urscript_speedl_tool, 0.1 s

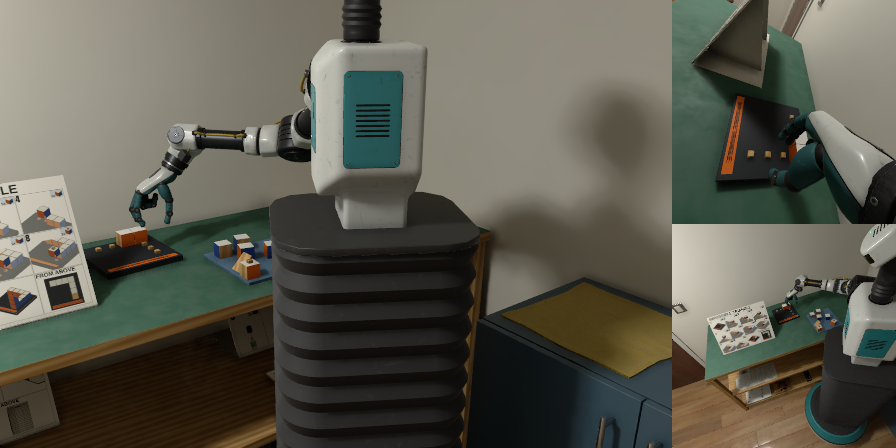R -468 544 1625, 5 99 -12, -96 1 -28, 47, tips 15 16 124, 23 78 126, 6 77 125, -10 40 66, -21 39 59. Base. Camera 639, 0 32 95, 100 -1 0

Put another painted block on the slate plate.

speedl(in_tool([0.060, -0.079, 0.012, 0.08, -0.12, -0.96]), a=5)
rq_move(131)
set_thumb([0.000, 0.000, 0.000])
set_index([0.000, 0.000, 0.000])
set_middle([0.000, 0.000, 0.000])
set_ring([0.000, 0.000, 0.000])
set_little([0.000, 0.000, 0.000])
set_base([0.000, 0.000, 0.00])
